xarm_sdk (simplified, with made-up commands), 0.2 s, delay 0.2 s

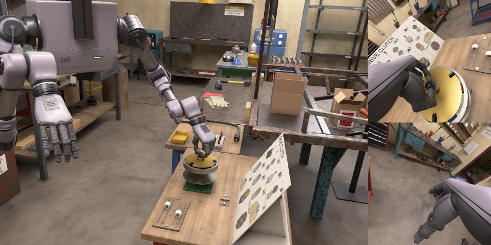R 476 -199 399, 0 0 -100, 100 0 0, 96, tips 15 -12 123, 26 105 124, 5 106 125, -16 106 122, -40 102 103. L 320 403 146, 0 0 -100, -100 -10 0, 7, tips 16 -29 108, 22 -57 110, 5 -44 69, -11 -40 61, -27 -37 55. Base. Camera 1279 -399 778, -75 55 -36, 58 82 4
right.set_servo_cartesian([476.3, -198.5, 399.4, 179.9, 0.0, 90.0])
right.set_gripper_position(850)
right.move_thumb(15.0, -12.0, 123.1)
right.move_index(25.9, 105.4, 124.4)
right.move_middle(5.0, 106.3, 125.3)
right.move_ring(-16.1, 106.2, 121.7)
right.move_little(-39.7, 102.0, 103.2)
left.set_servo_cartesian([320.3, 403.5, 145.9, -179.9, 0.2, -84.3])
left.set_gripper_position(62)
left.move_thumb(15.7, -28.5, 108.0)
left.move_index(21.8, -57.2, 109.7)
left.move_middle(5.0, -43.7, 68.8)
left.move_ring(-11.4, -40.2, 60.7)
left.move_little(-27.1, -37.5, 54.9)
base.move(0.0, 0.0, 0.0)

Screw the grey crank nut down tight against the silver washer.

right.set_servo_cartesian([476.3, -198.1, 399.4, 179.9, 0.0, 90.0])
left.set_servo_cartesian([320.6, 404.6, 145.9, -179.9, 0.2, -90.3])
left.set_gripper_position(0)
left.move_thumb(17.9, -46.7, 99.5)
left.move_index(20.3, -39.3, 97.2)
left.move_middle(5.0, -43.7, 63.9)
left.move_ring(-11.5, -41.3, 56.9)
left.move_little(-27.1, -38.6, 52.3)
base.move(0.0, 0.1, 0.0)
